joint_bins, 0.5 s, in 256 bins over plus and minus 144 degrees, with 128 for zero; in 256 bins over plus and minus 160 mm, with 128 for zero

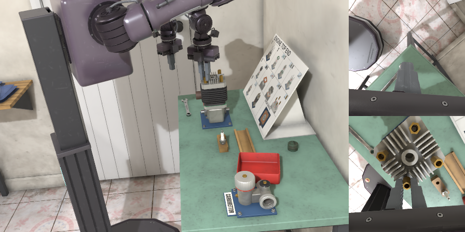R joints 105 13 -110 101 -71 11 144, 429 -4 207, 0 0 -100, 54 -84 0, 12. L joints 107 63 -126 109 -68 0 -122, 427 321 151, 0 0 -100, 97 25 0, 0. Torso joints 809. Base. Camera -166 -1191 755, 31 83 -47, 91 -41 -11

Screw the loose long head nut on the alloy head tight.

131 127 125 128 131 130 104 54 128 128 128 128 128 128 128 1 129 128 128 128
